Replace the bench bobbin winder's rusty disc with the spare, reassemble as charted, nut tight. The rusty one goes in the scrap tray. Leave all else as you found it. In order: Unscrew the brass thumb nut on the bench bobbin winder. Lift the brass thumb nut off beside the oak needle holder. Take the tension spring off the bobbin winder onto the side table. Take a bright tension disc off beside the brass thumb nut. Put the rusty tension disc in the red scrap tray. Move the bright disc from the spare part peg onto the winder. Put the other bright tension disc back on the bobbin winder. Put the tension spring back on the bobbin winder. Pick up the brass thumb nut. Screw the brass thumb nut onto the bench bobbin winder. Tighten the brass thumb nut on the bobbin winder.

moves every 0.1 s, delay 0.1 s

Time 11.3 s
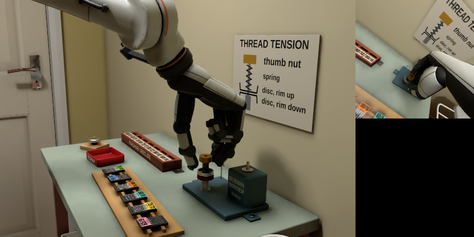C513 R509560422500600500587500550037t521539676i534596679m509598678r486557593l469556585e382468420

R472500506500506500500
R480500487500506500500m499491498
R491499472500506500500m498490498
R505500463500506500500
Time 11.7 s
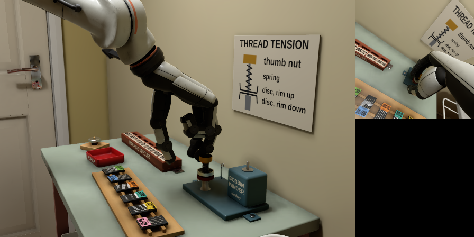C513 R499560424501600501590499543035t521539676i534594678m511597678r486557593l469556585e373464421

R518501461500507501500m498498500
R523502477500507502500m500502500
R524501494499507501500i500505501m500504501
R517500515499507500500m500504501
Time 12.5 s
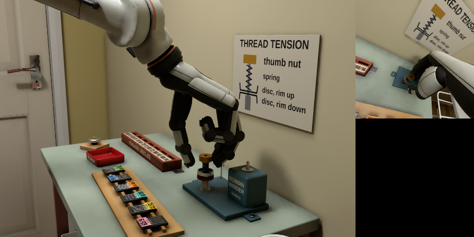C513 R509560423500600500597500525037t521539676i534596678m508598679r486557593l469556585e378466423

R473500511i500499500
R476500491m500490497
R485499472m499489497
R499499461m498490497
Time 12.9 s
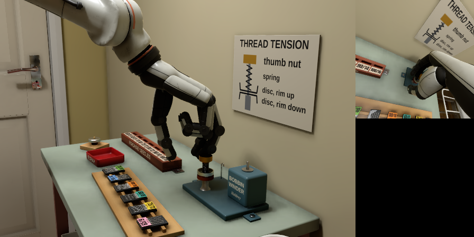C513 R499560426501600500597499524036t521539676i534595678m511597678r486557593l469556585e370463424

R513501455m498497499
R521503471m499501501
R525501488m500504501
R520500510i501505501m500504502
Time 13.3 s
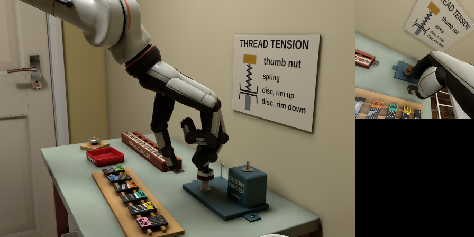C513 R505559412500600500597499523031t521539676i533592678m509590677r486557593l469556585e378466420

R511499529i500502500m500503501
R500498538
R486499540500500500500i501496499m500501500
R478499526
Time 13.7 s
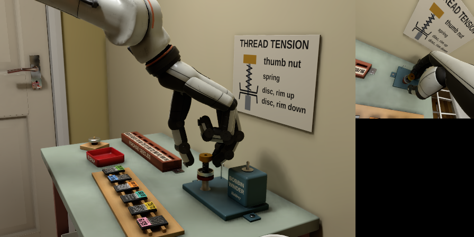C513 R509560423500600500598500522036t521539676i533596678m508597679r486557593l469556585e377466424

R473500510m501493498
R477500490m500490497
R487499473m499490497
R499499461m498491497
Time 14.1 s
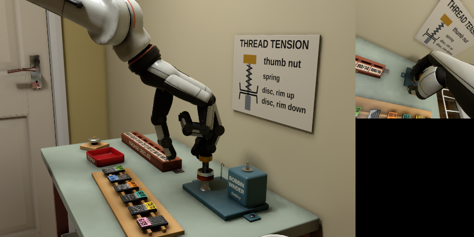C513 R499559426500600500597500523036t521539676i534595678m512597678r486557593l469556585e370463424

R509500453m498496499
R516503463m499502501
R521501473m500504502
R521500491m500505502
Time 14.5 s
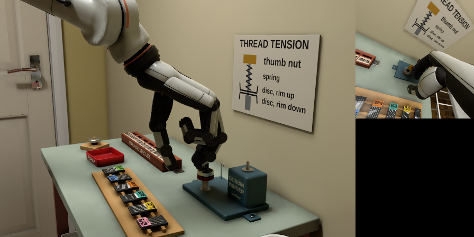C513 R504559410500600500597500523032t521539676i534594678m509590676r486557593l469556585e377466419

R518499509
R510499525
R499498534
R491498540
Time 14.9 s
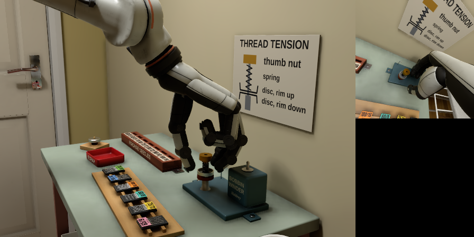C513 R511560415499600500597501522034t521539676i534595678m509594678r486557593l469556585e380467421

R487499547
R480499537i499497500
R468500515
R472498487
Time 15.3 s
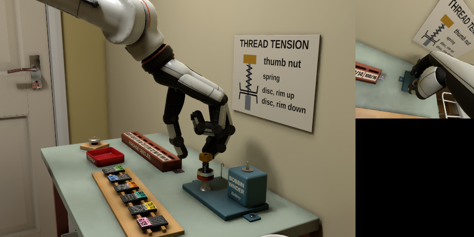C513 R504559431500600499598500522034t521539676i534594678m509595678r486557593l469556585e371463426

R492499464
R507500454i500501500
R512500451
R514504460m499510503
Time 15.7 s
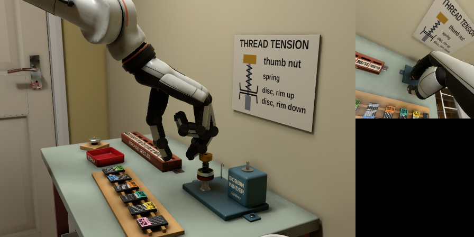C513 R501558418501600500597499523031t521539676i533591677m510591677r486557593l469556585e372464422

R519502473m499502500
R520500490
R518499509m500499500
R510499525
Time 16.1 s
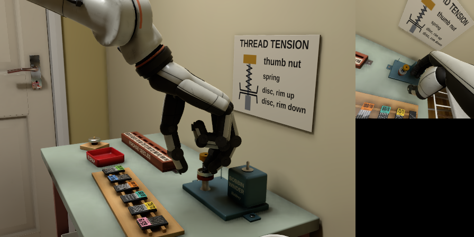C513 R509559409500600500597500522035t521539676i533595678m508595678r486557593l469556585e381468419

R499499534
R496497529
R502497516i500496499
R506498505
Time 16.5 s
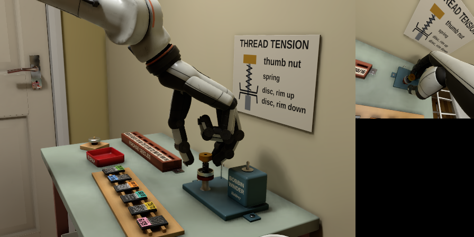C513 R510559421500600500598500522035t521539676i533596678m509595678r486557593l469556585e380467422

R504499501
hold
hold
hold
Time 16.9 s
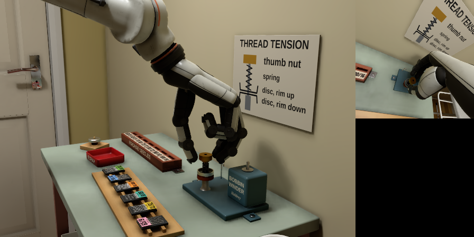C513 R512559422500600500597500522034t521539676i533594678m509595678r486557593l469556585e381468422

Rt500504500i500496500m500495500
R499499499500499500500
Rt500504500i500496500m500495500
Rt500503500i500496500m500495500
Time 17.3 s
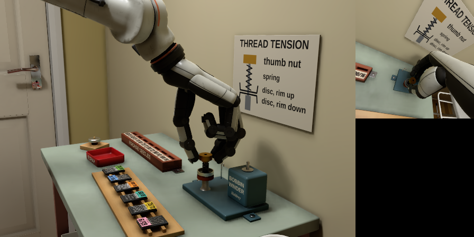C513 R512559422500600500597500523026t521543676i533590678m509590678r486557593l469556585e381468422

Rt500503500i500496500m500495500
Rt500503500i500496500m500495500
Rt500500501i500496500m500495500
R499499500500498499500t500502500i500499500m500499500
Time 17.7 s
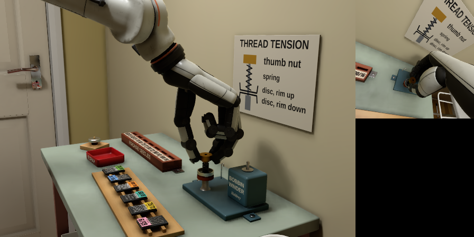C513 R512559422500600500597500523020t521544677i534586678m509584678r486557593l469556585e381468422

R499499500500493499500t501507498i499498499m500498498r500500498l501500498
R499499500500487500500t501513496i499497498m500497497r500500496l501501496
R499499500500479500500i499495498m500495497r500500496
R499499500500471500500t501512497i499494498m500494498r500500496l501501496
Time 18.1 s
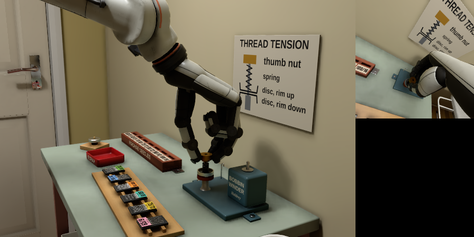C513 R512559422500600499591500541018t522546676i533586678m509585677r486557590l470556581e384469420

R500498499501467500500t501511497r500500496l501501497
R500498499501466501500r500500496l501501497
R499499500501472501500r499501496l500500497
R499499500501479500500r499501496l500500497
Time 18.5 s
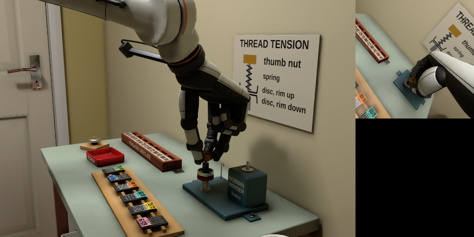C513 R512559422501600499562500578018t522546676i533586678m509584678r486557585l470557577e395478415

R499498500501488500500r500501496l500501497
R499496500
R499497500500499501500r500502498l500501497
hold
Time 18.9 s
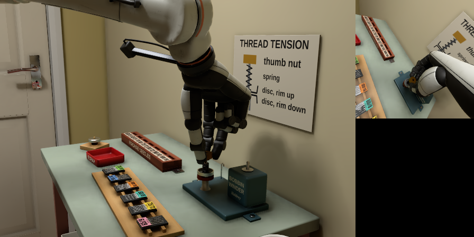C513 R512558422501600500553500585018t522546676i533586678m509584678r486558581l470559574e398480414

hold
Rr499502498l500501499
R499498500
R498493502
R496486503500501500500
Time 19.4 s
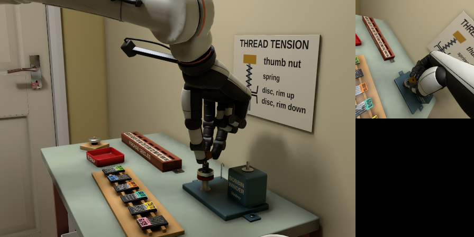C513 R512558422500600500553500585018t522546676i533586678m509584678r486561579l469560572e398480414

R491486508500504500500
R487492512500508500500
R487497513500512500500
R489498511500515500500
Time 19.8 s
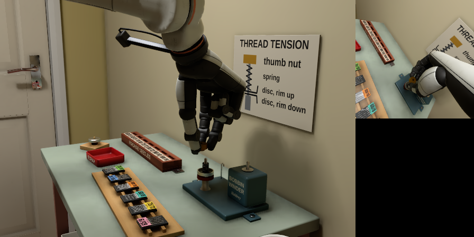C513 R508554425500600500560500580018t522546676i533586678m509584678r486561579l469560572e390474417

R490500510500516500500
R489501511500516499500
R487501513500517499500
R486502513500517500500
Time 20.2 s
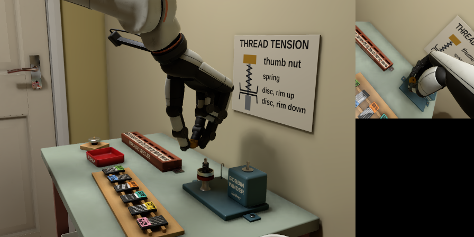C513 R504554430500600500578500563018t522546676i533586678m509584678r486561579l469560572e380467422

R487503513500516500500
R488505512500517500500
R489506511499517500500
R490507509499517500500
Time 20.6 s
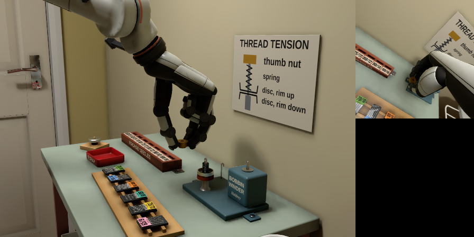C513 R499556435500600501592500540018t522546676i533586678m509584678r486561579l469560572e371463426

R489513510500514499500
R488521512500510499500
R490530510499505500500
R493533507
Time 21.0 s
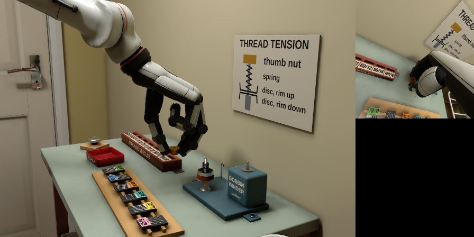C513 R495564440501600500597499522018t522546676i533586678m509584678r486561579l469560572e367462428

R496528503
R498518501
R499508499
hold
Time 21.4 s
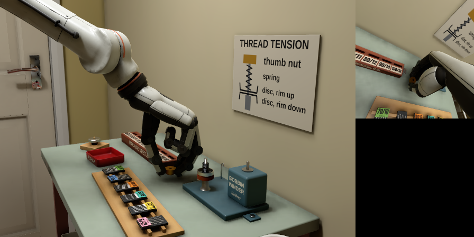C513 R493575441500600500597500522018t522546676i533586678m509584678r486561579l469560572e370463428

hold
hold
R499499500
R500501500
R500503500
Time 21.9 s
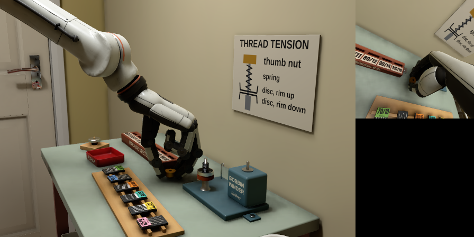C513 R493575441500600500597500522018t522546676i533586678m509584678r486561579l469560572e370463428

R499503500
R499503500t500511497
R499499500
hold
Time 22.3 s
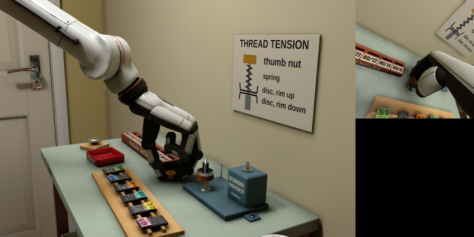C513 R493576441500600500597500522018t521546676i533586678m509584678r486561579l469560572e371463428

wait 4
Rt500510497i500495499
R499499500500499500500t500504499i500498500m500498499
Rt500499500i500501500m500501500
Rt500499500
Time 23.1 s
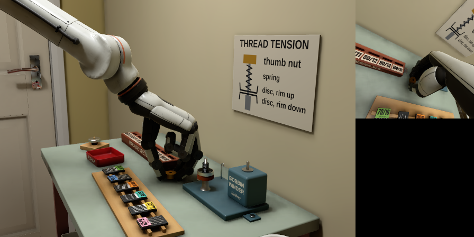C513 R493576441500600500597500523019t521546676i534587678m509585678r486561579l469560572e371463428

Rt500498500i499502500m500502500
Rt500498500i500502500m500502500
Rt500496500i500504500m500504500
R499498499i500502500m500503500
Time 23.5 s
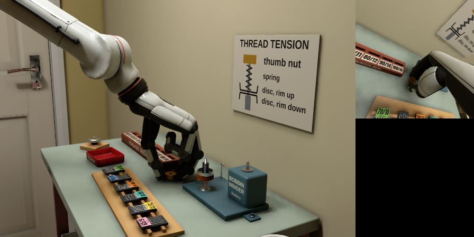C513 R493576441500600500597500523023t521544676i533589678m509588678r486561579l469560572e371463428

R499491499t500498500
R500482499500501500500m500503500r500498505l501498505
R501469498i500501500m500502500r501498505l500499505
R504461495r501496506l500497508
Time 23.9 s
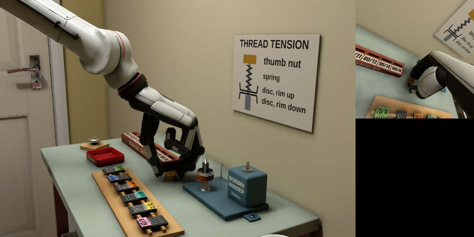C513 R494571441500600500597500523029t521541676i533591678m509591678r486559582l469558575e368462428

R513459485r500498507l500499505
R522464475l501500502
R529475467r499501505l501500502
R532488465r500500503l501500502
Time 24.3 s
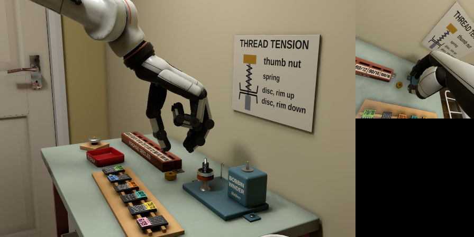C513 R501555433500600500597500523030t521541676i533592678m509592678r486557590l469557580e371463426

R527507470r500500503
R519521479r500500502l500499502
R509524489500501499500
R502518497r500500501
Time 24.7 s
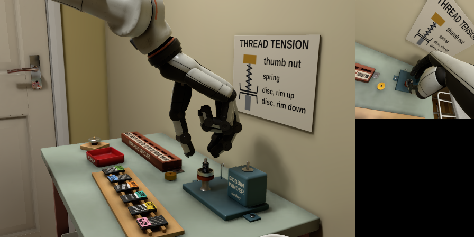C513 R512559422499600500597501523030t521541676i533592678m509592678r486557593l469556583e382468422

R498510500l501499501
hold
hold
hold
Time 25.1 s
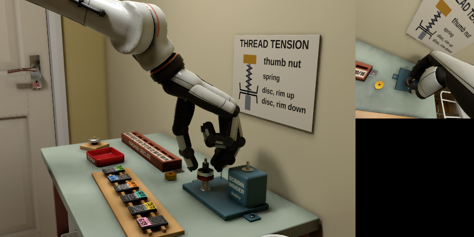C513 R512563422500600500598500522030t521541676i533592678m509592678r486557594l470555584e382468422

R499499500500499500500t500502500i500498500m500497500
R499499500500498500500t500504500i500496500m500495500
R499499500i500496500m500495500
Rt500503500i500495500m500495500
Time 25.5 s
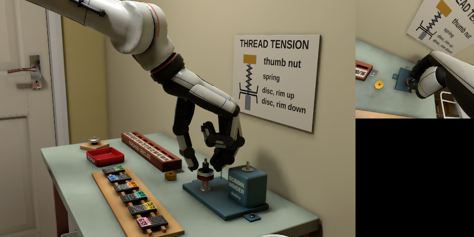C513 R512563422500600500597500524024t521543676i533589678m509588678r486557594l470555584e382468422

Rt500503500i500495500m500495500
Rt500503500i500495500m500495500
Rt500503500i500495500m500494500
Rt500503500i500495500m500494500
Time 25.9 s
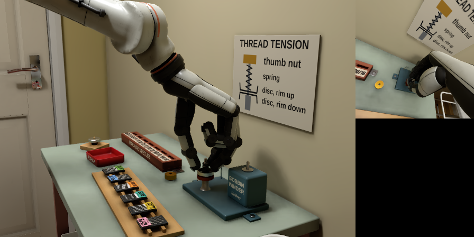C513 R512563422500600500597500524014t521547676i533583678m509582678r486557594l470555584e382468422

Rt500503500i500495500m500494500
Rt500504501i500495500m500494500
Ri500495500
Rt500501499i500499499m500499499
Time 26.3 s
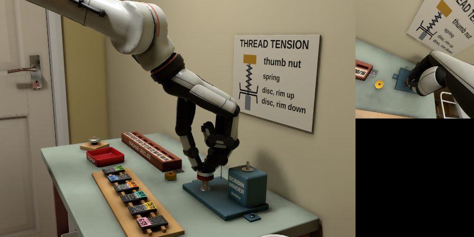C513 R512563422500600500597500523005t521550677i534578679m509575679r486557594l470555584e382468422

Rt501505497i499498498m499498498r500501498l500500499
Rt501509496i499497498m499497497r500500496l501500496
R499498500t501510497i499496499r500500496l501501496
R499493500t501508498i499495499m500497499r500500496l501501496
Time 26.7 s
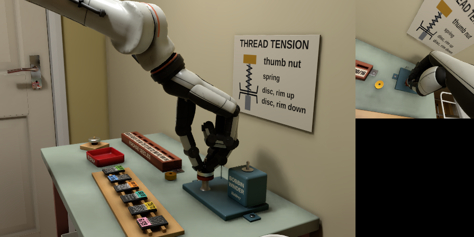C513 R512563422500600500597500523003t522552676i534578678m508574677r486557591l470555582e382468422

R499487500r500500496l501501496
R499483500i498493497r500500496
R498482499t500507498i498493498r500501496l500501497
R496480496t500508498r500501496l500501497
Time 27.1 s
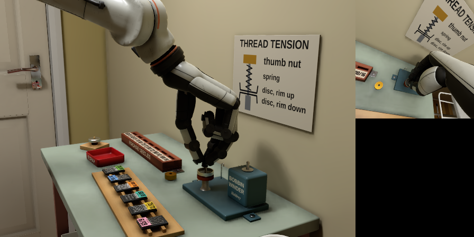C513 R512558422500600500597500524002t522552676i534577678m509573677r486557586l470557577e381467422

R494481489
R487489474m500497499r499501496l500501497
R482502461500501500500
R480518458
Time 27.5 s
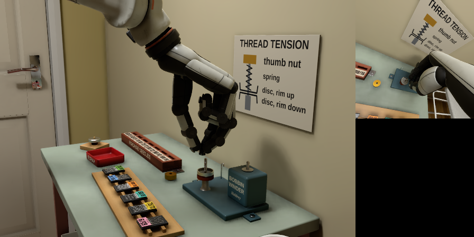C513 R508552414500600500597500523002t521552676i533577678m509573677r486558582l470558574e376466420

R483531466r500502499l500501499
R490539479
R495539490
R498530497m500498499r499502499
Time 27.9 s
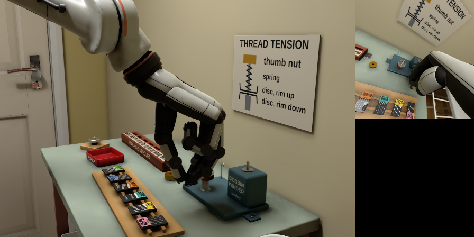C513 R502566401500600501597500523002t521552676i533577678m509573677r486560580l469559572e378467416

R498518499
R499507500
R499501501
hold
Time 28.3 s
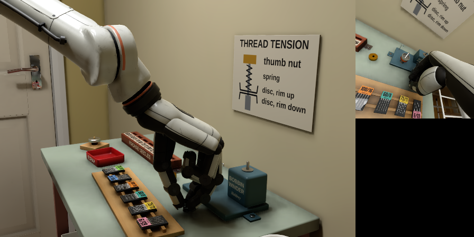C513 R502573401500600500597500523002t521552676i533577678m509573677r485561580l469559572e380468416

hold
R499500500
R499502500
hold
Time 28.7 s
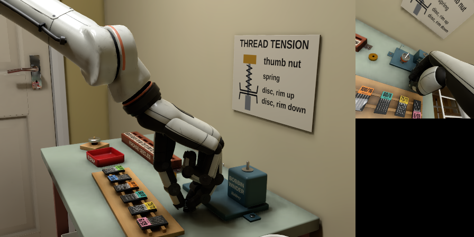C513 R502574401500600500597500523002t521552676i533577678m509573677r485561579l469559572e380468416

hold
hold
Rt500504499i499497499m500499500
R499499500500499500500t500501500i500499500m500499500
Rt500499500i500501500m500501500
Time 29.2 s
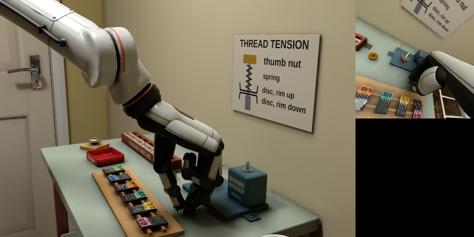C513 R502574401500600500597500523003t521551676i533577679m509573678r485561579l469559572e380468416

Rt500499500i500502500m500502500
Rt500498500i500502500m500503500
Rt500497500i500503500m500503500
Rt500492500i500510499m500513500r500497504l501498504
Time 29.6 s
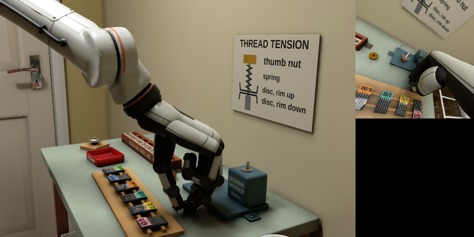C513 R502574401500600500597500523007t521549676i534580679m509576678r485561579l469559572e380468416

R499498500t500487500i500514499m500518500r501496505l500498504
R499491500t500485500i500516500m500519500r500497509l501497508
R499481501500501499500t500490500r500500506l500499505
R500469503t500497500i500505500r500500504l501500504
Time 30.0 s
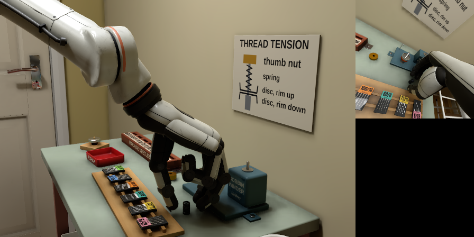C513 R502572401500600500597500523040t521535676i534596678m509596678r486557587l469556579e379467416

R502462508500501500500r500500503l501500502
R508461520r500500503l501500502
R514468533r500500503l500500502
R518481542r500500503l500500502
